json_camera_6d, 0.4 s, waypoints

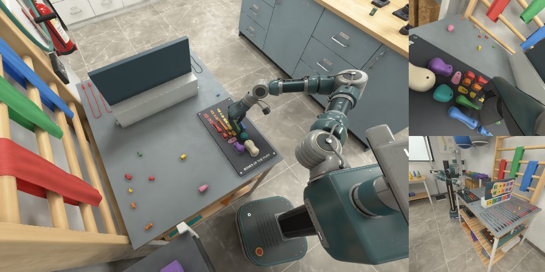R 159 -67 1014, 3 49 87, -94 30 -14, 6, tips 15 32 124, 16 63 126, 7 43 69, -10 40 62, -22 40 56. Base. Camera 1692, -2 -48 -88
{"arm": {"position": [0.159, -0.067, 1.014], "rotation": [0.332, 0.818, -0.470, -0.943, 0.304, -0.137], "gripper": 0.006, "thumb": [0.015, 0.032, 0.124], "index": [0.016, 0.063, 0.126], "middle": [0.007, 0.043, 0.069], "ring": [-0.010, 0.040, 0.062], "little": [-0.022, 0.040, 0.056]}, "base": [0.000, 0.000, 0.000]}

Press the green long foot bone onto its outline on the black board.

{"arm": {"position": [0.161, -0.068, 1.004], "rotation": [0.333, 0.820, -0.466, -0.943, 0.298, -0.149], "gripper": 0.000, "thumb": [0.014, 0.036, 0.124], "index": [0.016, 0.055, 0.125], "middle": [0.006, 0.043, 0.075], "ring": [-0.010, 0.040, 0.065], "little": [-0.022, 0.039, 0.059]}, "base": [0.000, 0.000, 0.000]}
